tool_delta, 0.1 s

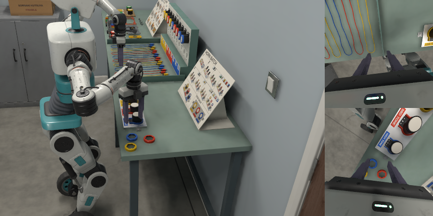R -97 853 1360, 0 100 1, 81 0 59, 67. L -214 805 1910, 0 100 0, 20 0 -98, 60. Base. Camera 937, 2 50 86, 100 -5 0

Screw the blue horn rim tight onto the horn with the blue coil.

R474478510501499470500 L500500500500500500500
